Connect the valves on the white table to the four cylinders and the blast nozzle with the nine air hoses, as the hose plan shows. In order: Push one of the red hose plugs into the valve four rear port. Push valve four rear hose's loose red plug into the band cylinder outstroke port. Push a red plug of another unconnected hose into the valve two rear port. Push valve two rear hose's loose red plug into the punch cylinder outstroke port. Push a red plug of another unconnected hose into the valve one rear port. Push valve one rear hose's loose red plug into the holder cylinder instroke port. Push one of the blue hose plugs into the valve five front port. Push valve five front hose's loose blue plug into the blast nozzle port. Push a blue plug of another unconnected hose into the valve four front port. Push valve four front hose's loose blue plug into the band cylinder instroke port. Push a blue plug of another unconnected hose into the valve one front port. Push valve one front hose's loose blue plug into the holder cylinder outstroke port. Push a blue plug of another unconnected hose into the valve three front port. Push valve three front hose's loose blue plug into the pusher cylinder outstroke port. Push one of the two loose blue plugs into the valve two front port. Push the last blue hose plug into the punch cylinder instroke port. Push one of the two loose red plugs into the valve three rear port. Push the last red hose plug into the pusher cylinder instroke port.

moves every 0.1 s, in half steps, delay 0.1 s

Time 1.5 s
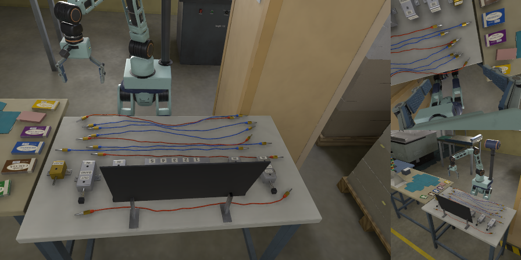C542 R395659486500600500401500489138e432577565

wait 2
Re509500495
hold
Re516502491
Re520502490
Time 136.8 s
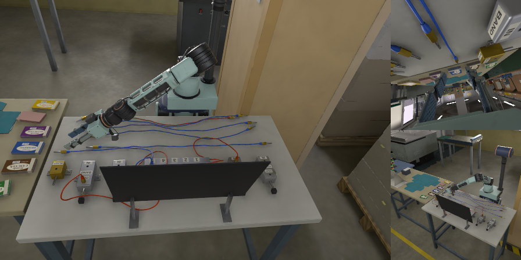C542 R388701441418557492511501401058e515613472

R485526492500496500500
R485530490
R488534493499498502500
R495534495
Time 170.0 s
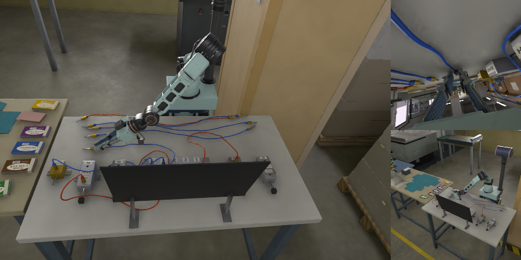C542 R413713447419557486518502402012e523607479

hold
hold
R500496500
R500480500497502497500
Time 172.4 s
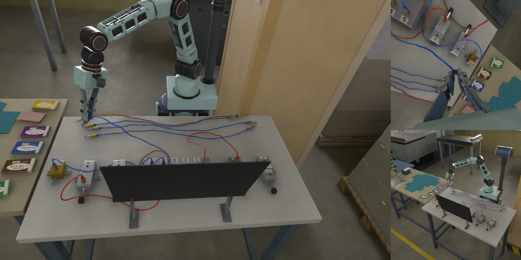C542 R412661438483596478441473424011e486582515

R492490457486518473500
R493500452484518473500
R492500450484520473500
R491506455484520473500
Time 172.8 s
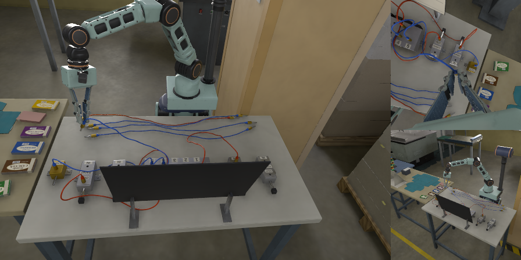C542 R411659428499595469425479437011e478587509

R492514459484520473500
R495528466484520473500
R497542474484518473500
R497564482485516475500
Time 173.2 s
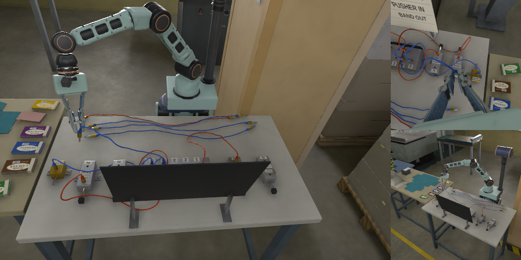C542 R409662420511591459415487449011e469592505

R497580488488516479500
R498586494492512486500
R501580498493508491500
R500564500496506495500
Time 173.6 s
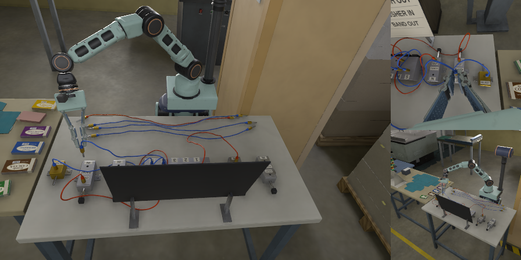C542 R409681418520583449408498460011e463596504

R500544500497502497500
R501524502499500498500
hold
hold
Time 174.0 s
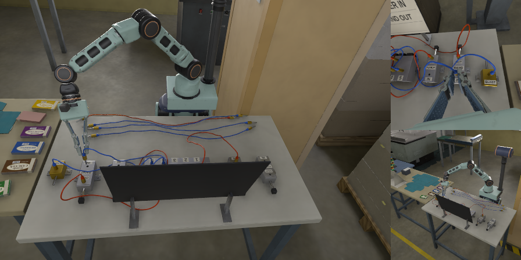C542 R409689418521582447408500462011e460599504

hold
R499502498499500498500
R499506498
R499510498501502498500
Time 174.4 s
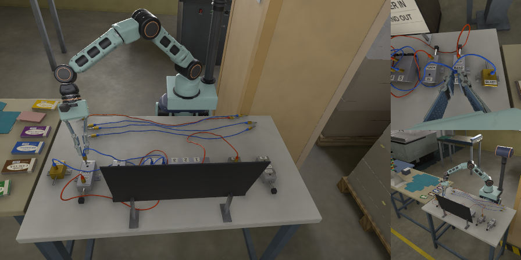C542 R409689418522582447407500462011e460599504

R499510498501502498500
R499512498
R500512500
R500512500
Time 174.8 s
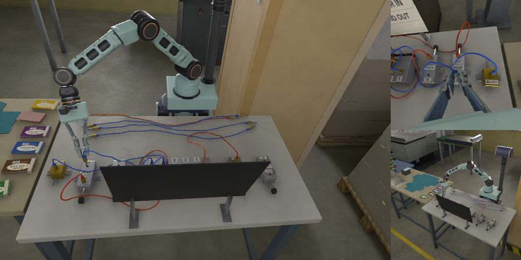C542 R409692417522582447407502463011e459600503

R500512500
R500518500
R500522500500500500500
R500522500
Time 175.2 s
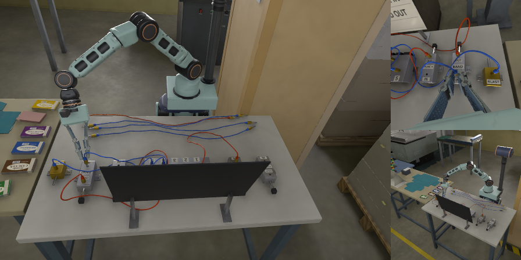C542 R409695417523582447407502463011e458601502

R500528500
R500534500
R500536500
R498542501
